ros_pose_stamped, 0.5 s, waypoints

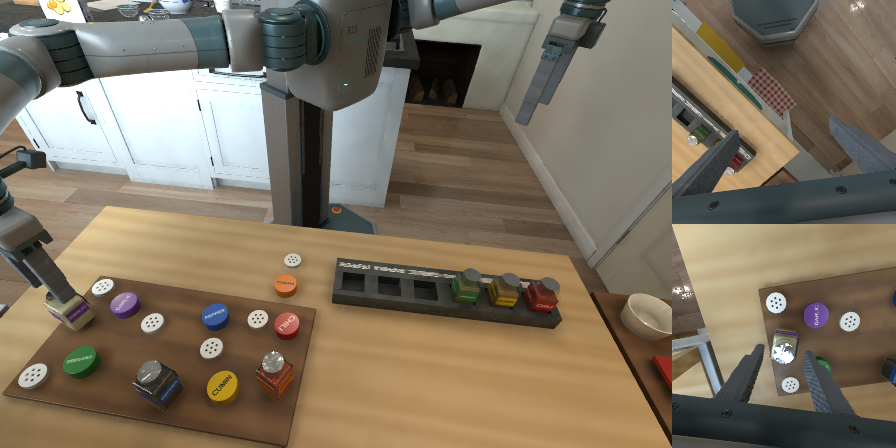R 149 -837 116, 0 0 -100, 96 27 0, 57. L 586 -17 318, 0 0 -100, 0 100 0, 128. Base. Camera 704 -799 593, -45 58 -68, 75 65 5
right_pose: {position: {x: 0.1490, y: -0.8368, z: 0.1165}, orientation: {x: 0.605, y: 0.796, z: 0.001, w: 0.000}}
right_gripper: {position: 0.0566}
left_pose: {position: {x: 0.5860, y: -0.0166, z: 0.3181}, orientation: {x: 0.000, y: -1.000, z: -0.001, w: 0.001}}
left_gripper: {position: 0.1280}
base: {forward: 0.0000, left: 0.0000, turn_left: 0.000}

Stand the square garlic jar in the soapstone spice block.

right_pose: {position: {x: 0.1497, y: -0.8374, z: 0.0679}, orientation: {x: 0.605, y: 0.796, z: 0.001, w: 0.001}}
left_pose: {position: {x: 0.5860, y: -0.0168, z: 0.3181}, orientation: {x: 0.000, y: -1.000, z: -0.001, w: 0.001}}
